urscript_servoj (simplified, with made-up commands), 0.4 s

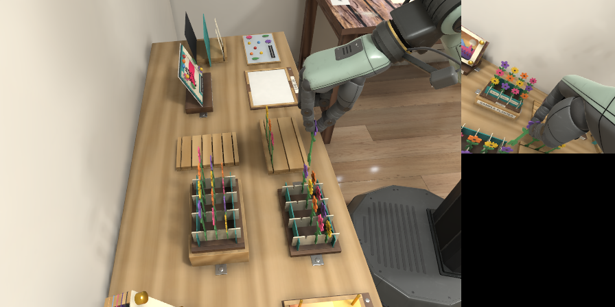R joints -41 6 128 -24 -96 26, 492 260 247, 12 1 -99, 99 7 12, 0, tips 20 48 148, 23 63 150, 8 54 75, -14 51 67. Torso joints 740. Base. Camera 532 702 658, 18 -63 -75, -98 -21 -6
servoj([-0.7124, 0.0971, 2.2361, -0.4263, -1.6687, 0.4541])
rq_move(255)
set_thumb([0.020, 0.048, 0.148])
set_index([0.023, 0.063, 0.150])
set_middle([0.008, 0.054, 0.075])
set_ring([-0.014, 0.051, 0.067])
set_torso([0.740])
set_base([0.000, 0.000, 0.0000])

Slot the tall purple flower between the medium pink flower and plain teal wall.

servoj([-0.9003, 0.1937, 2.0413, -0.5277, -1.6455, 0.6275])
set_thumb([0.022, 0.062, 0.143])
set_index([0.025, 0.048, 0.145])
set_middle([0.008, 0.053, 0.076])
set_ring([-0.014, 0.051, 0.068])
set_base([0.000, 0.000, 0.0001])
